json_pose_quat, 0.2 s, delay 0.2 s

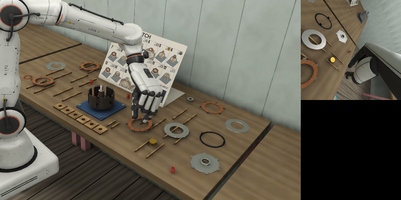R 437 -264 131, -34 1 -94, 11 -99 -5, 6, tips 22 47 177, 23 86 178, 8 62 105, -14 57 94, -30 56 84. Base. Camera -289 -957 802, 64 57 -51, 70 -71 7
{"arm": {"position": [0.437, -0.264, 0.131], "rotation": [0.013, -0.983, -0.056, 0.174], "gripper": 0.006, "thumb": [0.022, 0.047, 0.177], "index": [0.023, 0.086, 0.178], "middle": [0.008, 0.062, 0.105], "ring": [-0.014, 0.057, 0.094], "little": [-0.030, 0.056, 0.084]}, "base": [0.000, 0.000, 0.000]}

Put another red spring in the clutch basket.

{"arm": {"position": [0.428, -0.378, 0.093], "rotation": [-0.005, -0.987, -0.051, 0.152], "thumb": [0.022, 0.046, 0.177], "middle": [0.008, 0.062, 0.106], "ring": [-0.014, 0.057, 0.093]}}
